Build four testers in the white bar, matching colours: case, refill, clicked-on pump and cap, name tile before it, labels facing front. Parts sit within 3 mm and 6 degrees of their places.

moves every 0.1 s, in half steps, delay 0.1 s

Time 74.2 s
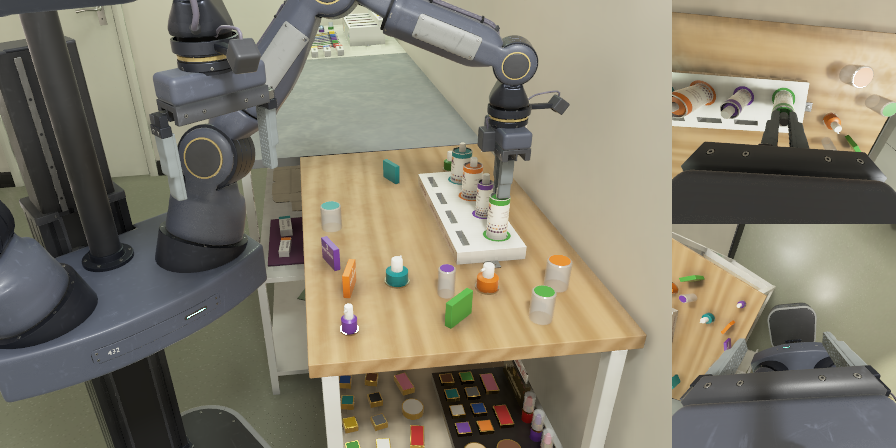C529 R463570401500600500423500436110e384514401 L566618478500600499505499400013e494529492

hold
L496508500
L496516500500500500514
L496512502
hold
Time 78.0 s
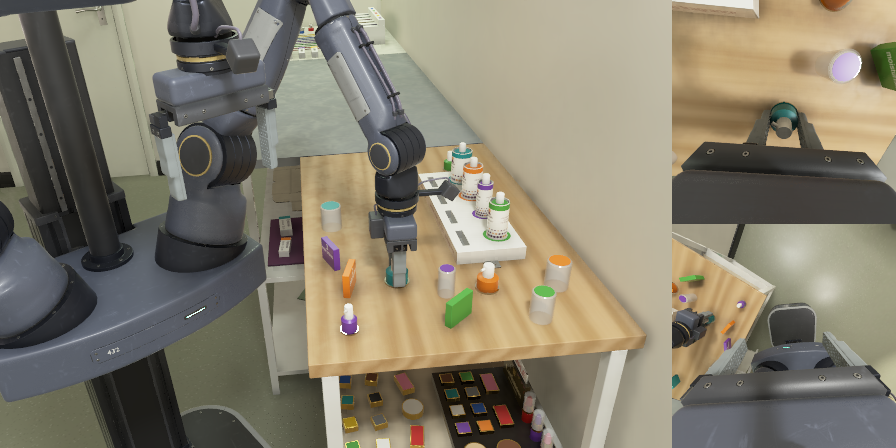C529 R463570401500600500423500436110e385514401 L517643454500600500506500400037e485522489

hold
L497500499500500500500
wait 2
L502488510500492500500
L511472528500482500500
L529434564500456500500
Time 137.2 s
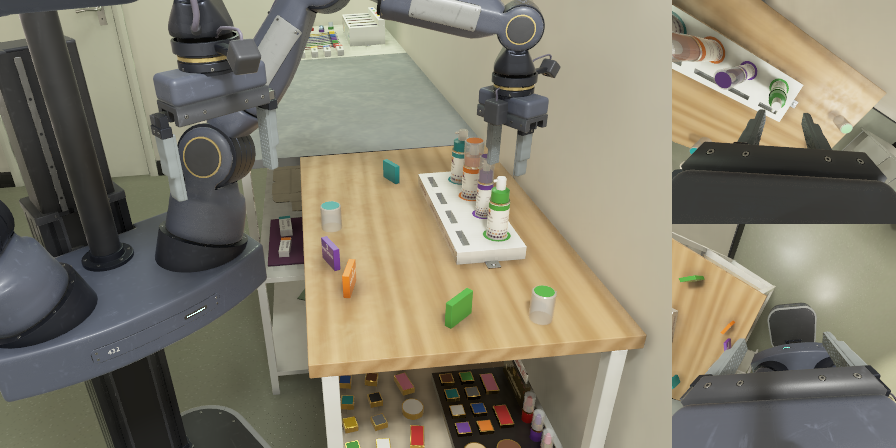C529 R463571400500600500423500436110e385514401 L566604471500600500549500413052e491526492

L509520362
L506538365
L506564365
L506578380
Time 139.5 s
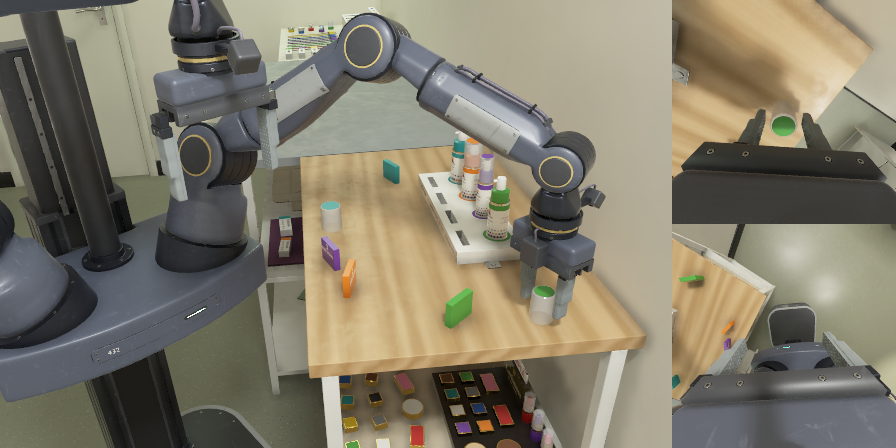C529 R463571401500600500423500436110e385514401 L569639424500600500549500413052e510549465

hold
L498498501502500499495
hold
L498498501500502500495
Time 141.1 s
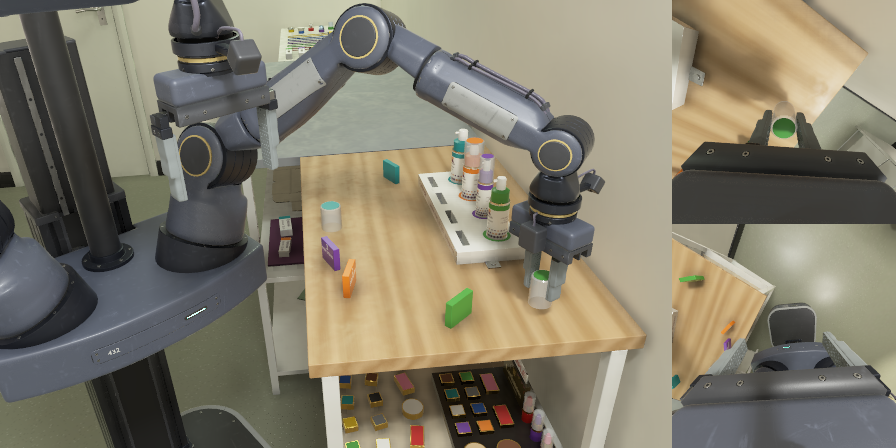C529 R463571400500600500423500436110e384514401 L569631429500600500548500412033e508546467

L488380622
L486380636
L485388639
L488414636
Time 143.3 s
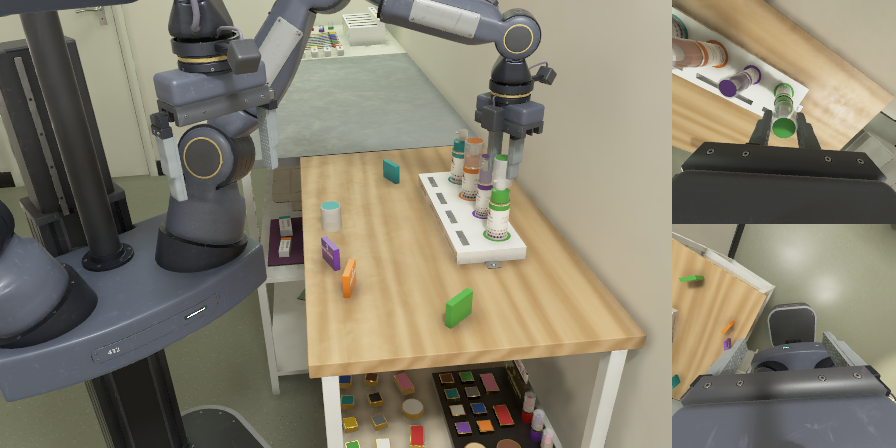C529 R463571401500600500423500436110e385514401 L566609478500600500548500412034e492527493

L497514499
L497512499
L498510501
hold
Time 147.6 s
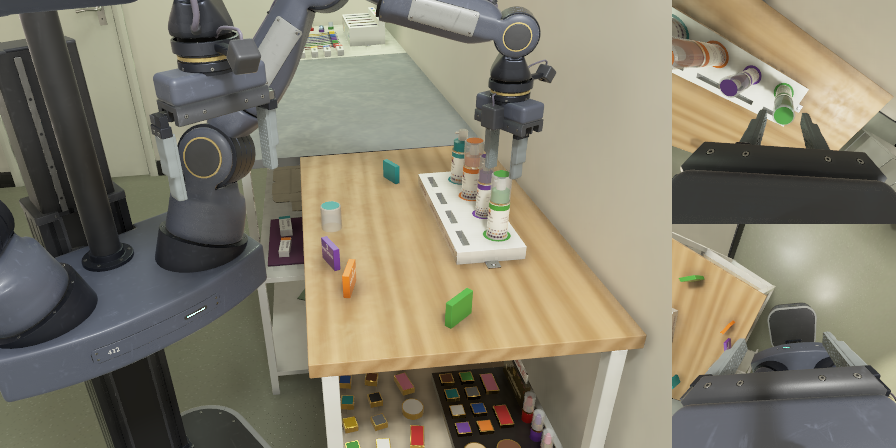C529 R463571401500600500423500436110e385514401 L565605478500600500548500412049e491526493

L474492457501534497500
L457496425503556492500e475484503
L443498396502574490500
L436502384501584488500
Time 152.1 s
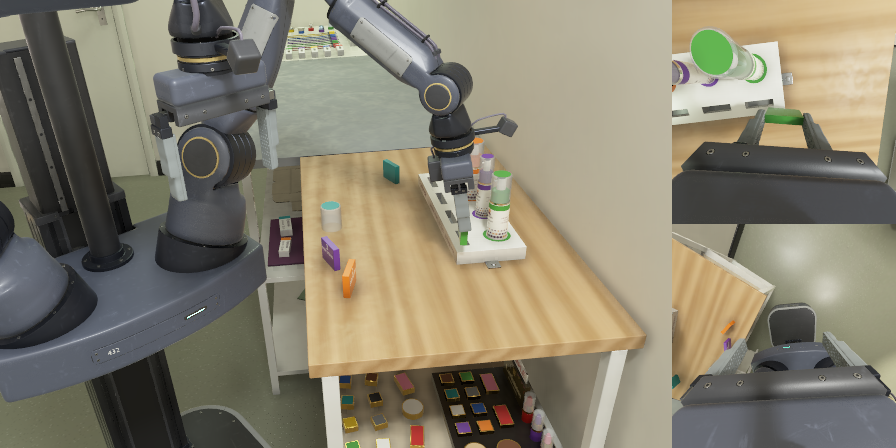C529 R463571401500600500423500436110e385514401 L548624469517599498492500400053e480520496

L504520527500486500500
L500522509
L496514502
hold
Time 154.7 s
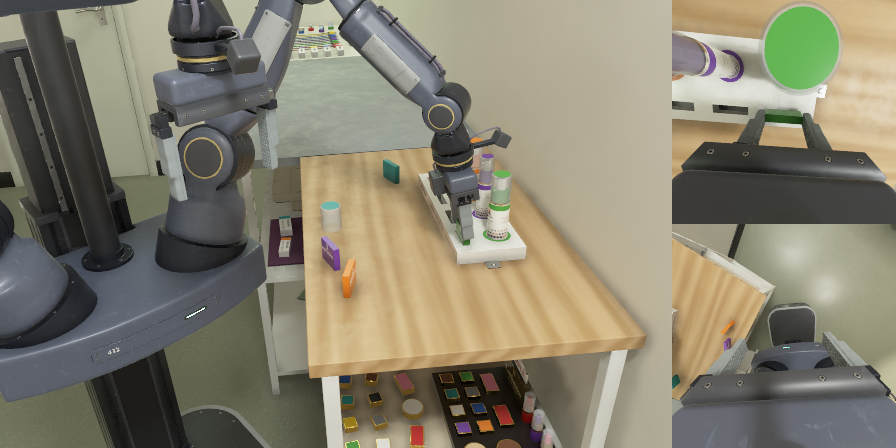C529 R463571401500600500423500436110e385514401 L550634477517599501507500400053e485523496

hold
hold
L496492502
L494486501
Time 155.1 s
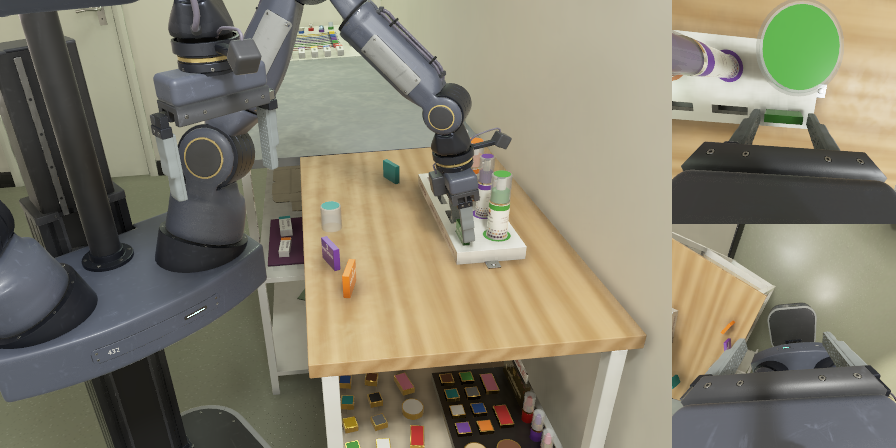C529 R463571401500600500423500436110e385514401 L550634477517599501507500400067e486523496

L478466499
L453438498
L428412496500500500503
L412396495
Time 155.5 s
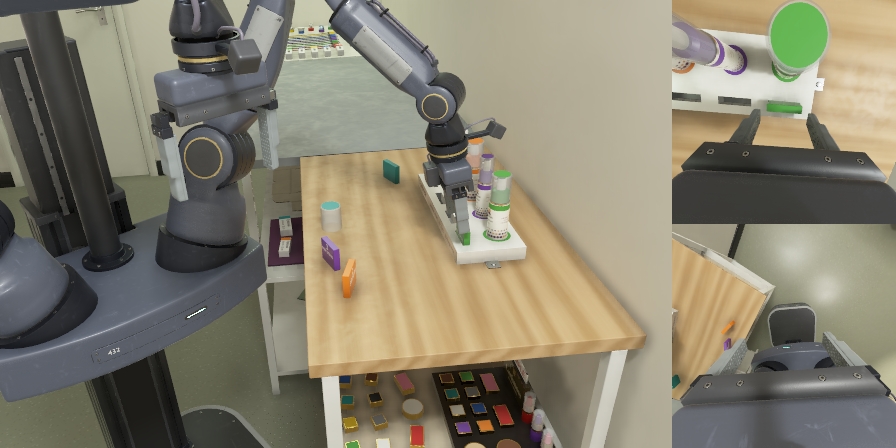C529 R463571401500600500423500436110e385514401 L545628477517599501507500400067e479520498

L419398496
L444404497
L473426499
L490454498
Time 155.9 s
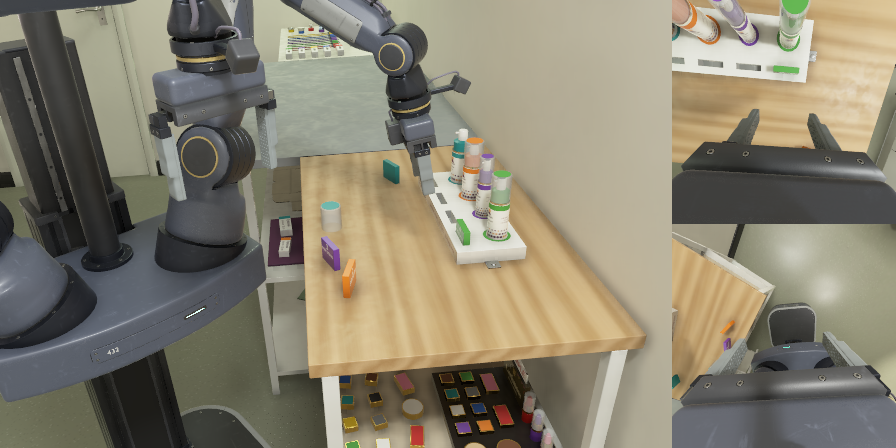C529 R463570401500600500423500436110e385514401 L530607476517598501507500400070e457514505

L497478499
L498492501
hold
hold
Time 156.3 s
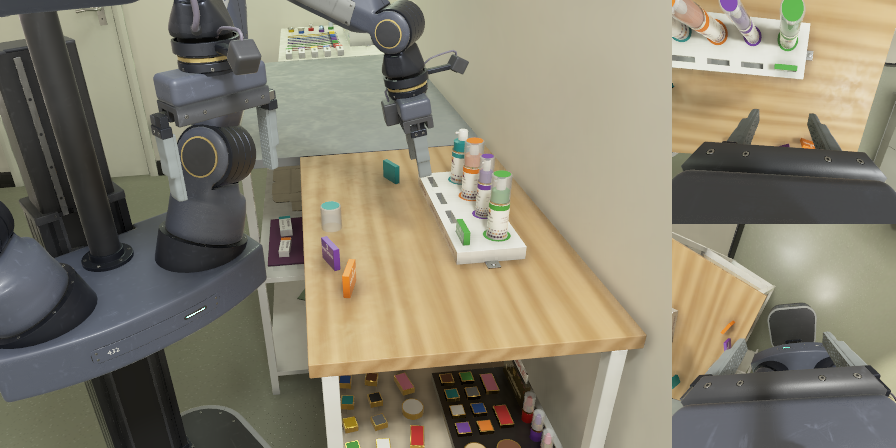C529 R463571400500600500423500436110e385514401 L529601475517599501507500400070e454513506

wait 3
B499500501
B494500511
B485501528
B475501546
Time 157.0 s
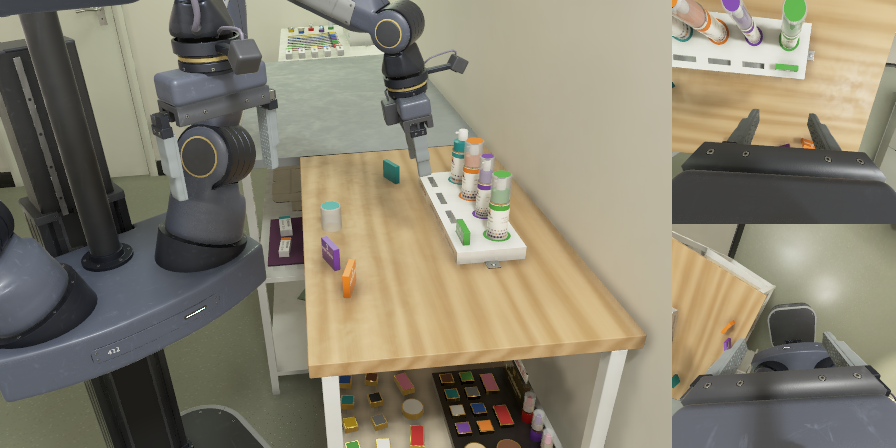C529 R463571401500600500424500435110e385514401 L529601477516599501508500400070e453513507

L494498507499500498500 B468500556
L496498502 B465500561
B469500555
B477500542
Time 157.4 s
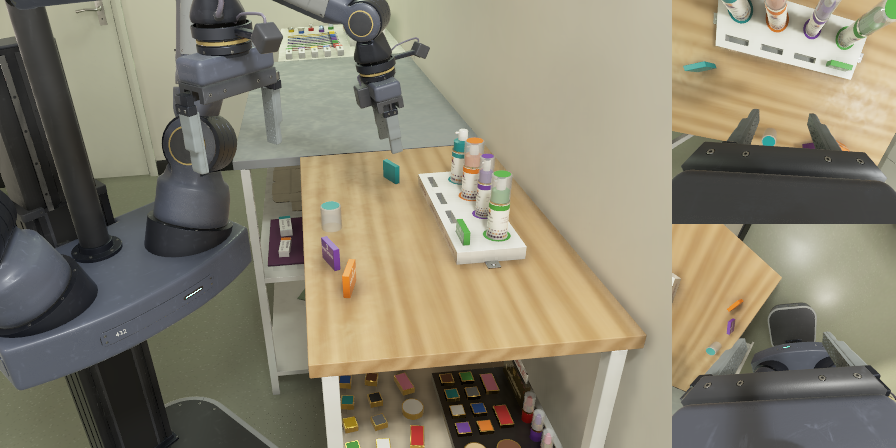C529 R463570423500600500435500424110e386514410 L517601508517599504523500403070e437513525

B488500523
hold
hold
hold
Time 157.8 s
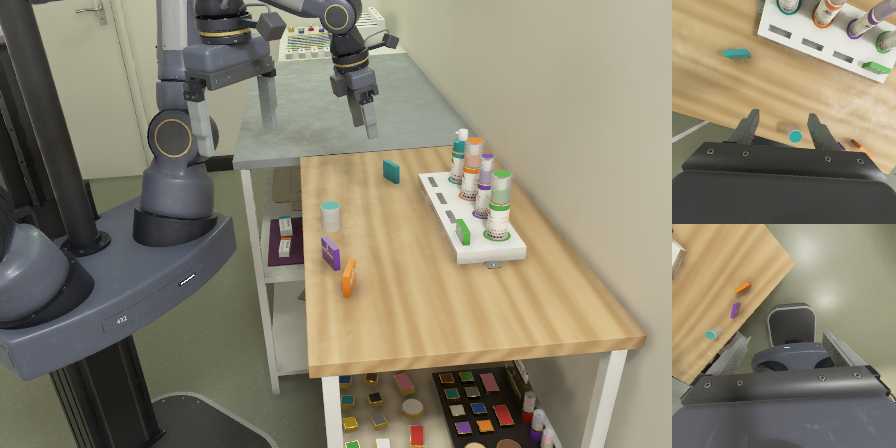C529 R462570434500600500441500419110e387514415 L509601522517599505530500405070e428513533

hold
hold
hold
hold
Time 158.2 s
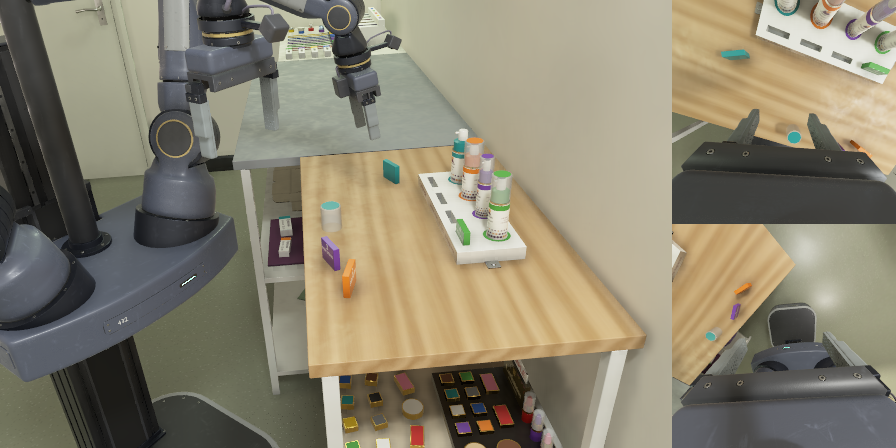C529 R463571433500600500441500419110e387514414 L509601522516599505530500405070e429513533

L488504492499500503500
L476516482498500505500
L448538460496500511500
L424560440496500515489
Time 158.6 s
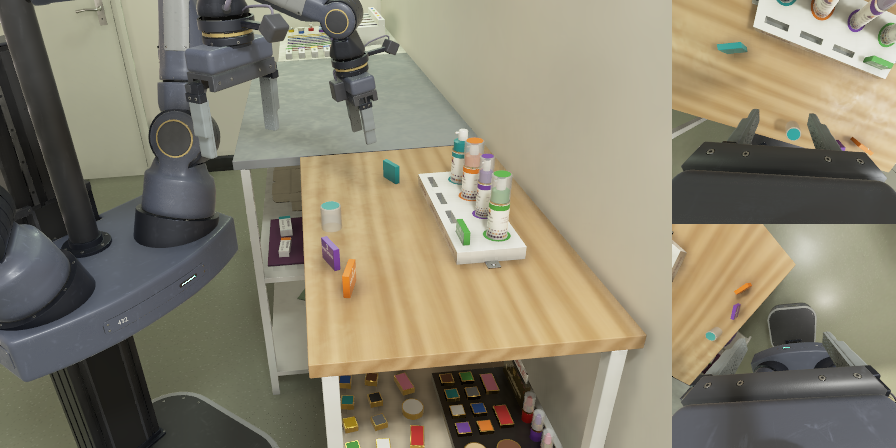C529 R463571433500600500441500419110e387514414 L506604519514599504531500405070e429513533

L415576431495500518500
L423582439494500516500
L448580458494500511500
L470572479496500506500
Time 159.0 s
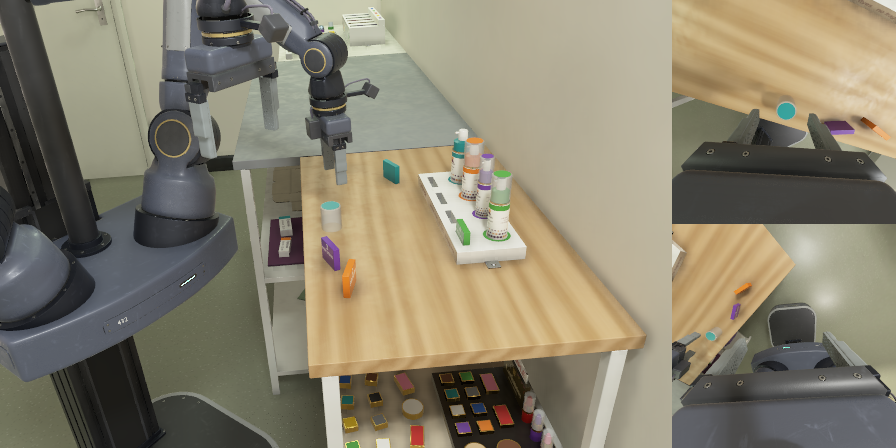C529 R463571433500600500441500419110e387514414 L490620506502600501531500405063e432514533

L489548494499500503500
L496524500
L498508501
hold
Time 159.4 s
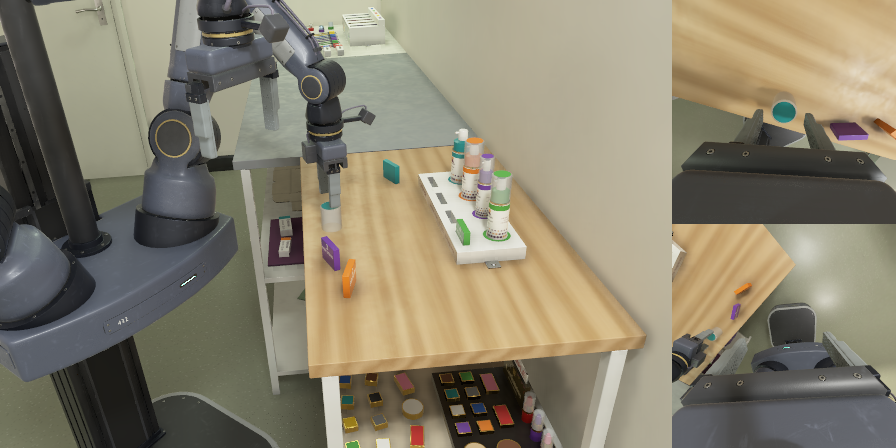C529 R463571433500600500441500419110e387514414 L489629505500600500531500405059e440515532

hold
L497498499
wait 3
L497502499
L497508499
L498522501
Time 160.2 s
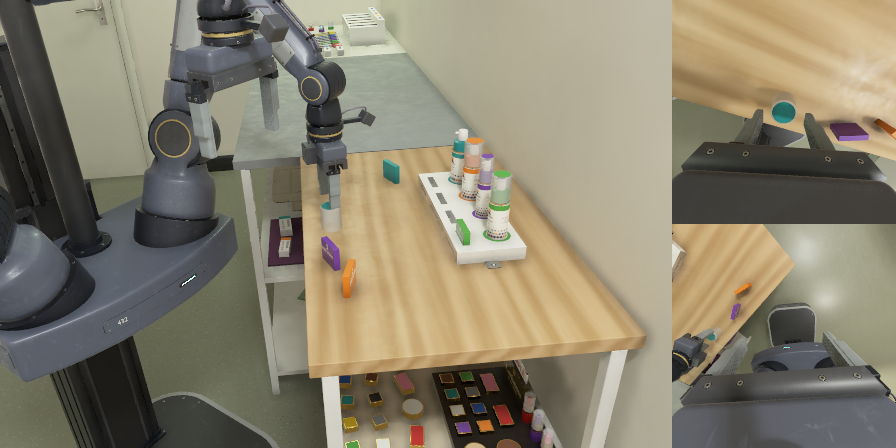C529 R463571433500600500441500419110e387514414 L489630505500600500530500405059e441515532

L498534501
L498540501
L497538499500500500495
L497526499
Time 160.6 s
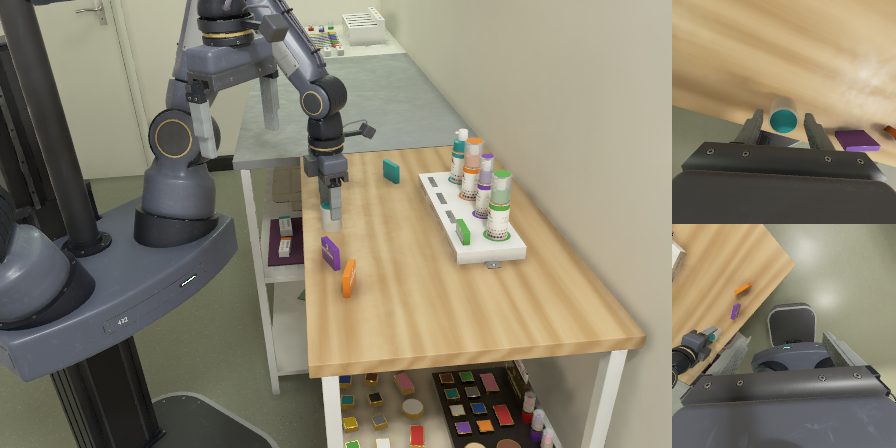C529 R463571433500600500441500419110e387514414 L489637505500600500530500405059e447516531

L497512499
L498504501
L498500501499500498495
hold
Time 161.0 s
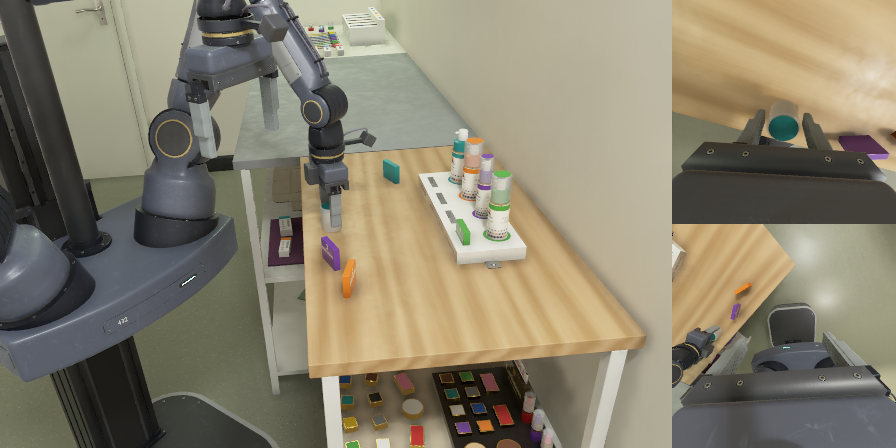C529 R463571433500600500441500419110e387514414 L489640505500600500530500405049e451518530

L497498499500500500495
hold
L497498499500500500495
hold
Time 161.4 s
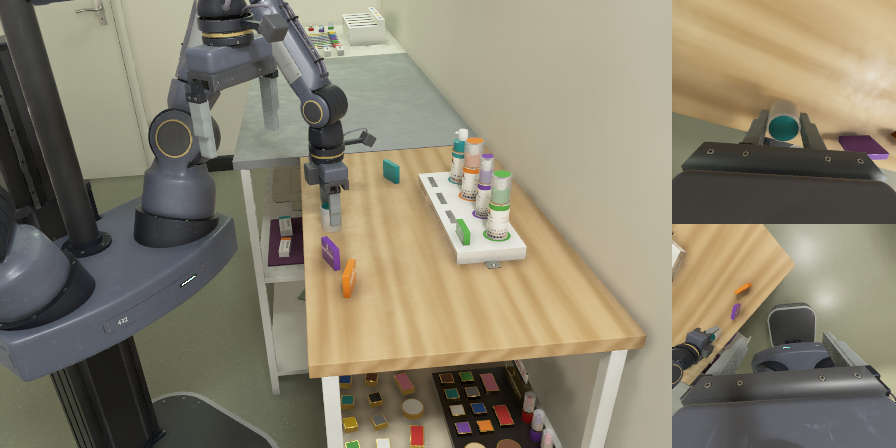C529 R463571433500600500441500419110e387514414 L489640505500600500530500405042e451518530

L498496501500500500495
L506488504
L520474510502500499495
L555440528
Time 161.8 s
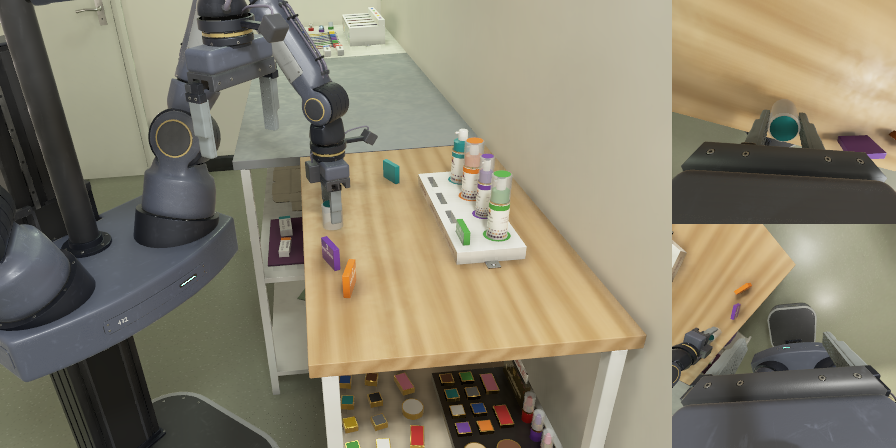C529 R463571433500600500441500419110e387514414 L490639505500600500530500405040e450517530

L592406546500500500505
L615382559
L624376564
L629378564500500500505
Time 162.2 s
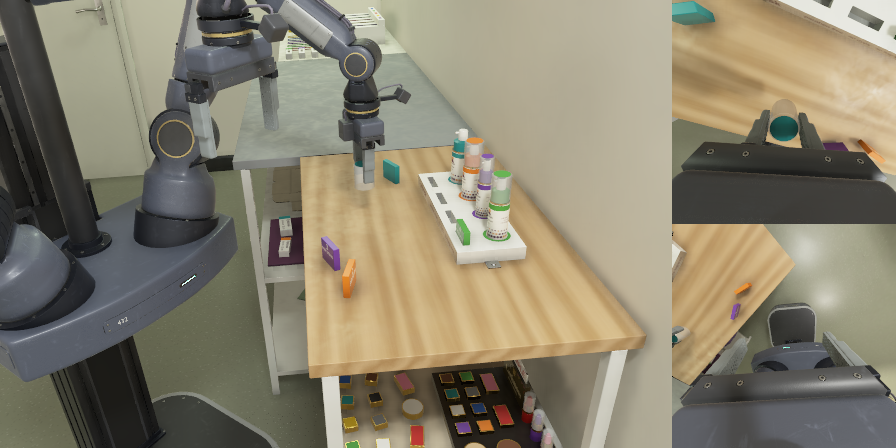C529 R463571433500600500441500419110e387514414 L510619515500600500530500405040e446516531

L629386564
L630416566
L627454565
L622482563
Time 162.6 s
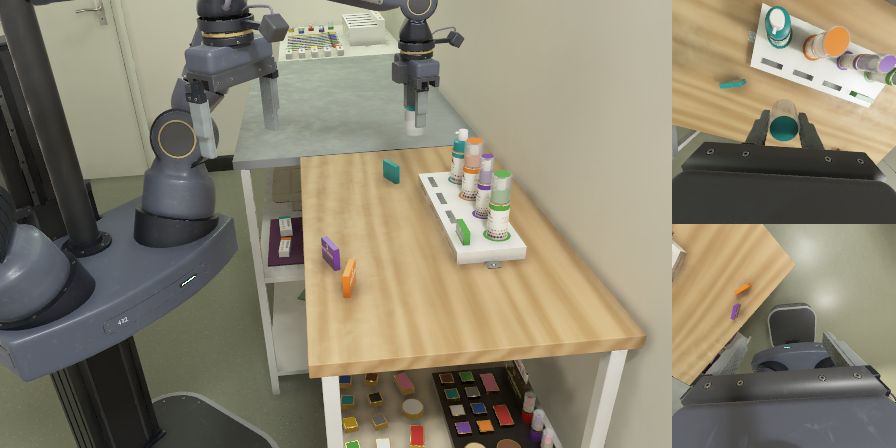C529 R463571433500600500441500419110e387514414 L537598529499600499530499405040e458521530

L610496557
L589506545
L563516531
L532522516
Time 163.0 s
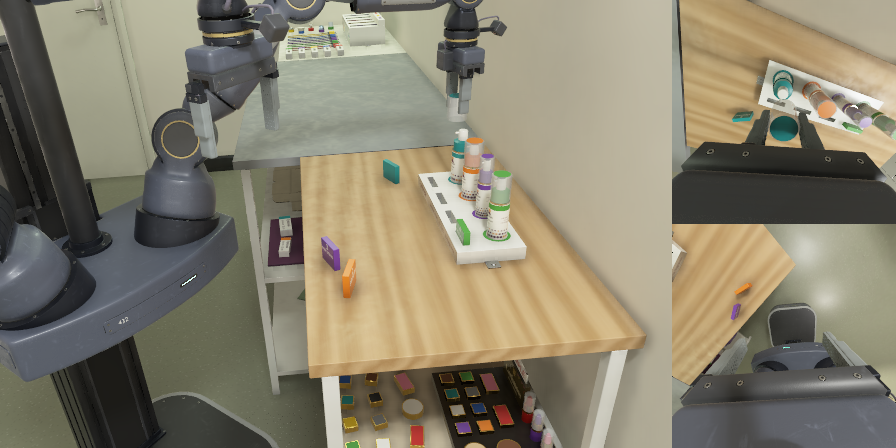C529 R463571433500600500441500419110e386514414 L558598539499600499530500405040e479536530

L510524507
L501518502
hold
hold
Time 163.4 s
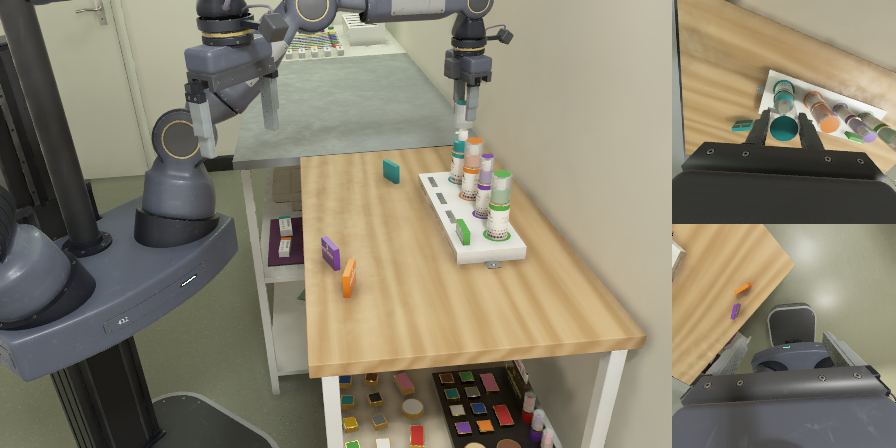C529 R463571433500600500441500419110e386514414 L561603541499600500530500405040e484541530

hold
hold
L496504500
L495510498
L496518500
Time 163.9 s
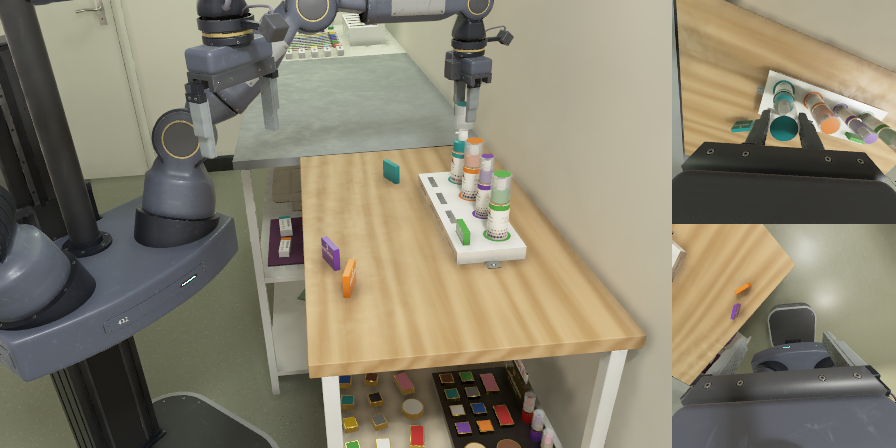C529 R463571433500600500441500419110e386514414 L561603541500600500530500405040e484541530

L497522499e502506508
L497524499
L496520500
L497516499
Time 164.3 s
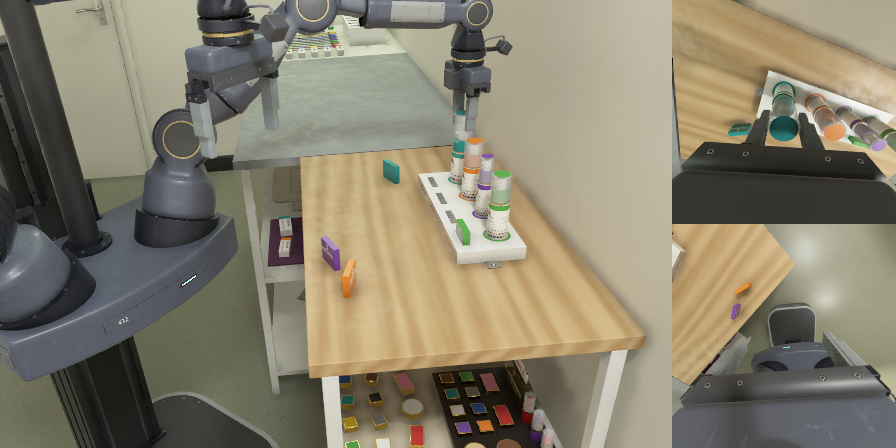C529 R463571433500600500441500419110e386514414 L561608541499600500530500405040e484542531

L497514499
L497512499
L496510500500500500505
hold
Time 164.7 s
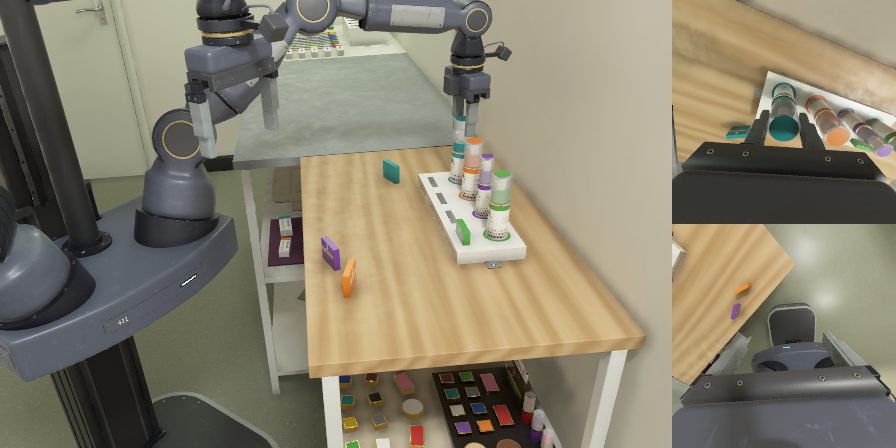C529 R463570433500600500441500419110e386514414 L561611541500600500530500405041e484542531

hold
hold
L497502499500500500500
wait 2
L497512499
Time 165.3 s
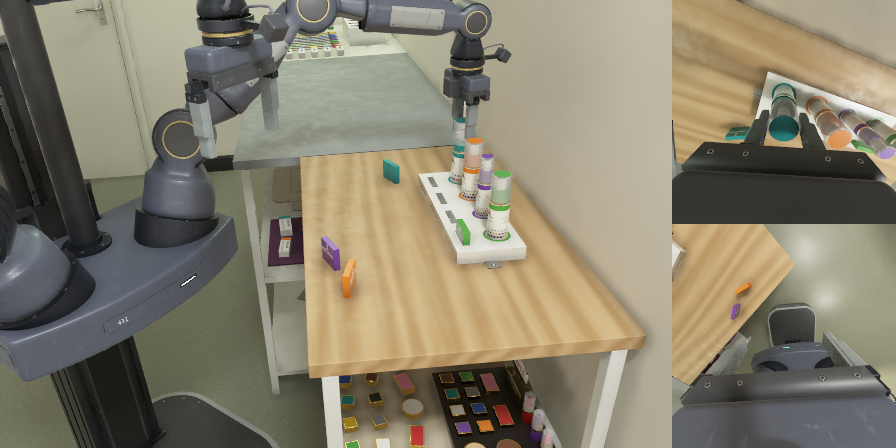C529 R463571433500600500441500419110e387514414 L561612541500600500530500405042e484542532

L496522500
L496530500
L497522499
L497522499
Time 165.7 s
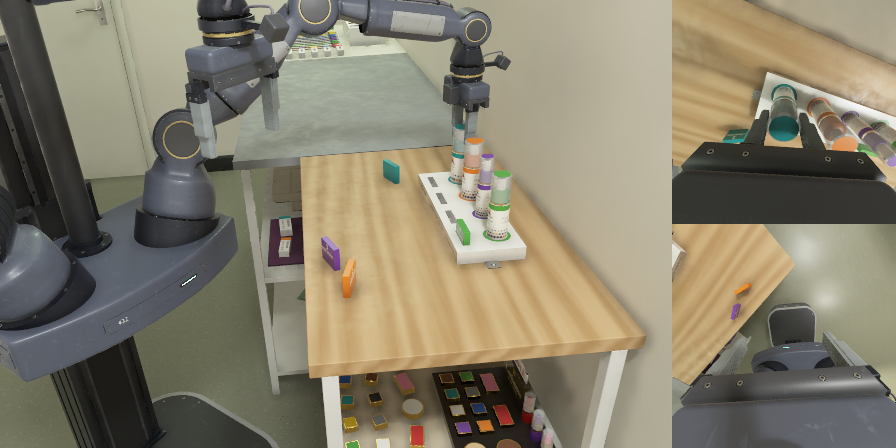C529 R463571433500600500441500419110e387514414 L561615541500600500530500405042e485543532

L497528499
L497530499
L497526499
L497514499
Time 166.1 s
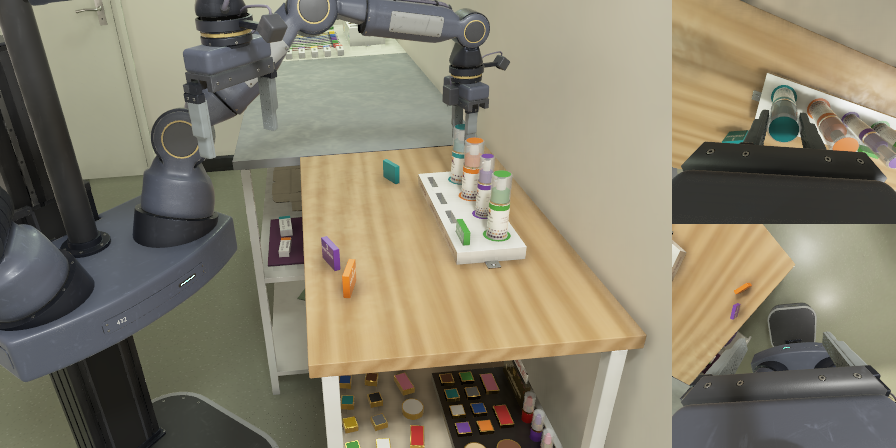C529 R462571433500600500441500419110e387514414 L561616541501600500530500405042e485543532

L496500500
L496488500
L495476498
L495476498
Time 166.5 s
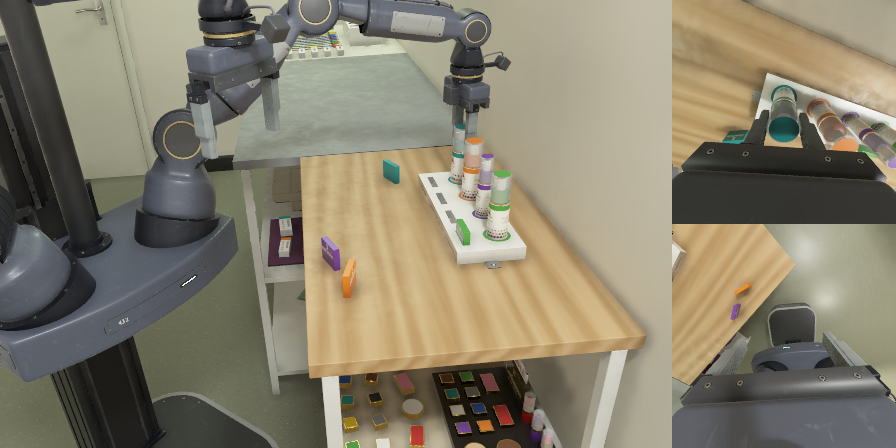C529 R463571433500600500441500419110e387514414 L562615541500600500530500405042e484543532

hold
hold
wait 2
L496504500
L496512500500500500514
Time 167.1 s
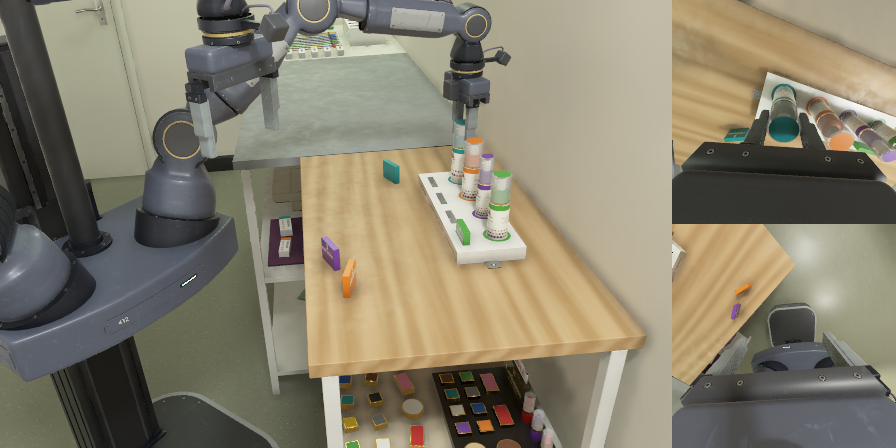C529 R463570433500600500441500419110e386514414 L561613541500600500530500405042e484542532

L496512500
hold
hold
hold
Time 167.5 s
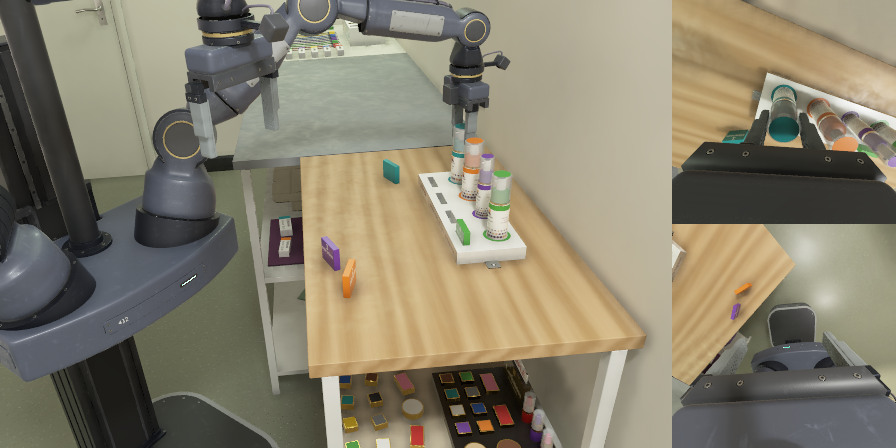C529 R463571433500600500441500419110e386514414 L561616541500600500530500405044e484542532

hold
L497496499
L497484499
L497468499
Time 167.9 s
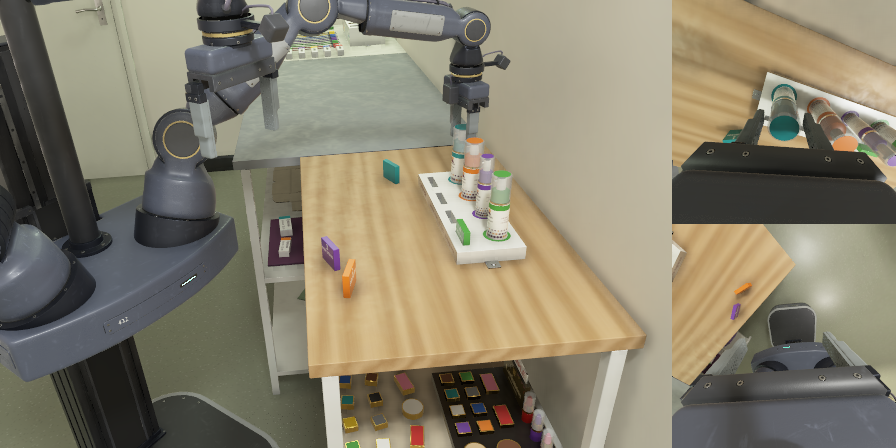C529 R463571433500600500441500419110e386514414 L561615541500600500530500405056e484542532

L496442500500502500500
L494426501500510500514
L484436508501532497500
L473464513500556496500
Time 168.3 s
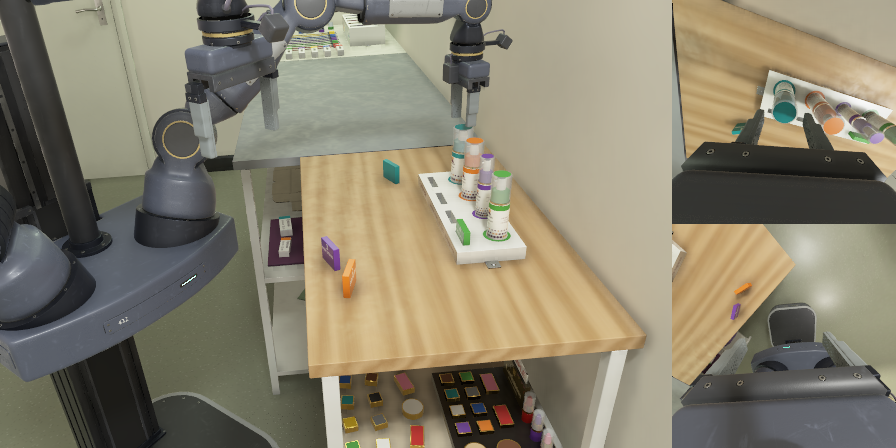C529 R463571433500600500441500419110e386514414 L561603541500600500525500403056e483541531

L463484519500580496500
L459494521500594496500
L456498520499598494500
L456498518497600495500
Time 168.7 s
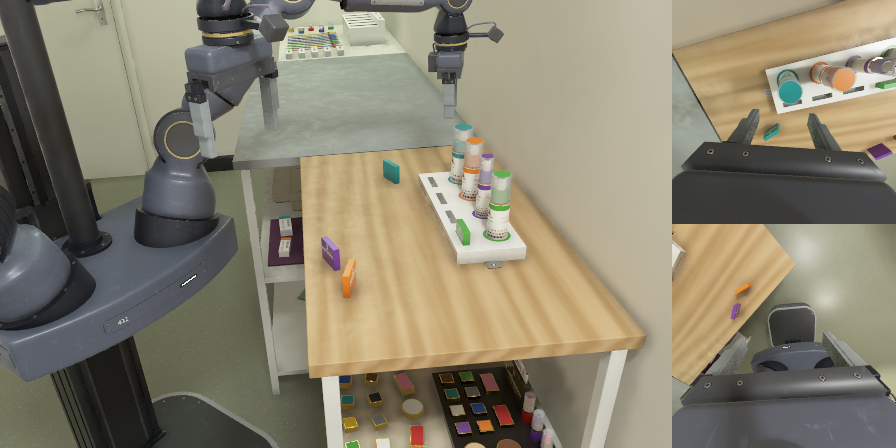C529 R463571433500600500441500419110e387514414 L552600546504600498459500409070e473532536

L454498519496602495500
L454498519496602495500
L454498519496600495500
L454498519495600498500
